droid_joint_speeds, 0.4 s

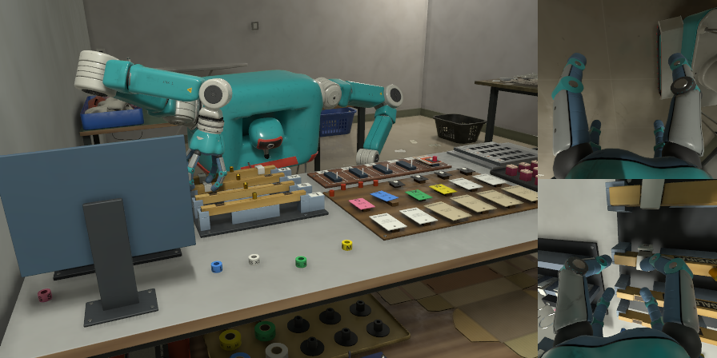R joints 115 81 -100 119 105 -92 22, 396 -342 893, -6 -25 -97, 82 54 -19, 60, tips 0 -36 123, 31 0 119, 0 37 123, -37 0 123. L joints -6 84 -51 134 -147 55 8, 145 399 544, 0 0 -100, 55 -83 0, 126, tips 0 73 123, 73 0 123, 0 -73 123, -73 0 123. Torso joints 284. Base. Camera 1358 -677 1241, -83 45 -33, 49 87 -4

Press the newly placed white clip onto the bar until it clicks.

[0.17, 0.18, 0.13, -0.08, 0.14, -0.31, -0.20, 0.53, 0.000, 0.000, 0.000, 0.000, 0.000, -0.001, 0.000, 0.000, 0.000, 0.000, 0.000, 0.000, -0.01, 0.00, 0.00, 0.00, -0.02, -0.01, 0.00, 0.00, 0.000, 0.000, 0.000, 0.000, 0.000, 0.000, 0.000, 0.000, 0.000, 0.000, 0.000, 0.000, 0.001, 0.000, 0.000, 0.000]
